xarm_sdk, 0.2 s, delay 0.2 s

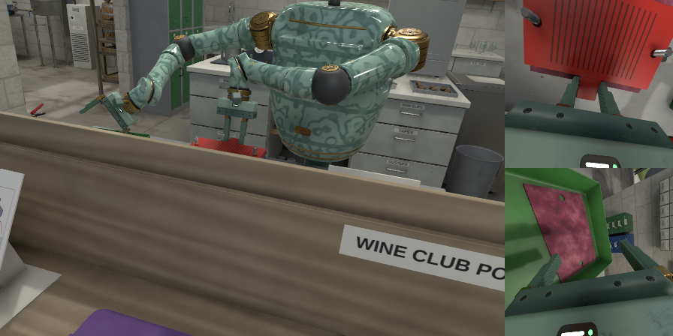R 553 -534 96, 58 -58 -57, 27 -53 80, 110. L 363 -113 118, 16 6 -99, 35 -94 0, 36. Base. Camera 1197 553 527, -74 -52 -42, -60 80 7
right.set_servo_cartesian([553.5, -533.5, 95.9, 125.5, -8.8, 39.2])
right.set_gripper_position(848)
left.set_servo_cartesian([363.3, -112.8, 118.2, 179.7, -9.9, 20.7])
left.set_gripper_position(275)
base.move(0.0, 0.0, 0.0)

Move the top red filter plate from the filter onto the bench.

right.set_servo_cartesian([553.4, -533.6, 96.1, 125.5, -8.9, 39.2])
left.set_servo_cartesian([363.7, -113.2, 162.7, 179.5, -10.1, 20.8])
left.set_gripper_position(196)
